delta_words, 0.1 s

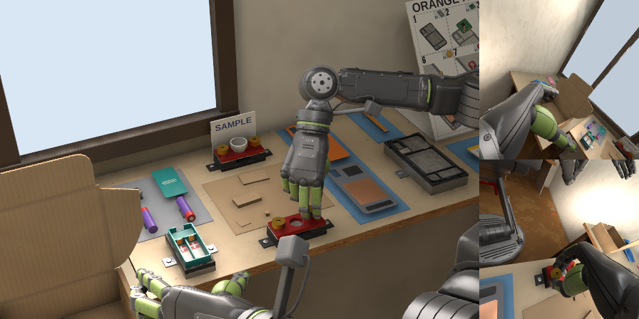R 100 853 1111, 2 100 0, -31 1 -95, 18, tips 15 29 124, 24 62 125, 6 62 125, -10 40 61, -21 39 55. L -80 611 666, -12 38 92, 99 9 9, 96, tips 15 12 123, 21 -106 124, 4 -106 125, -13 -107 122, -28 -104 102. Base. Camera 900, -2 56 83, 100 4 0

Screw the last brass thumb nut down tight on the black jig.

R right 0 cw 27 close 15t502512497i499495499m500493498r500500498l500501498 L right 0 tipaway 0 B500500500
